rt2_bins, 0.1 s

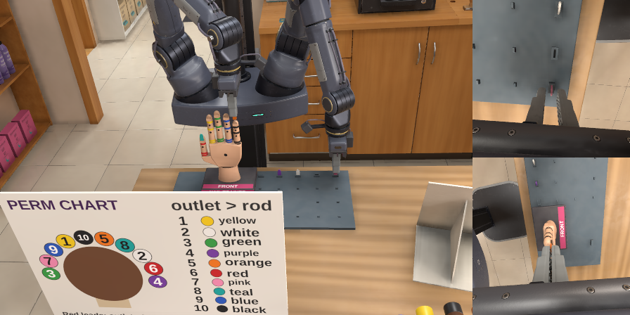R 420 -6 1066, 0 0 -100, 99 -10 0, 1. L 414 279 848, 0 0 -100, -99 11 0, 16. Camera 1580 64 1737, -81 -5 -58, 0 100 -9

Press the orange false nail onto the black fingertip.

0 128 128 126 128 128 128 255 128 128 126 128 128 128 218
